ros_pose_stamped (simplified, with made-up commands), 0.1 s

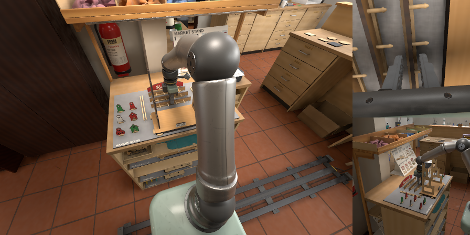R 556 0 41, 0 0 -100, -100 0 0, 24. Base. Camera 7 129 551, 62 -18 -76, -28 -96 0
pose: {position: {x: 0.5556, y: 0.0005, z: 0.0405}, orientation: {x: -0.709, y: 0.705, z: 0.001, w: 0.000}}
gripper: {position: 0.0235}
base: {forward: 0.0000, left: 0.0000, turn_left: 0.000}

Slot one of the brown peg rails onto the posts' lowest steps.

pose: {position: {x: 0.5556, y: 0.0005, z: 0.0315}, orientation: {x: -0.710, y: 0.705, z: 0.002, w: 0.002}}
base: {forward: 0.0000, left: 0.0001, turn_left: 0.000}
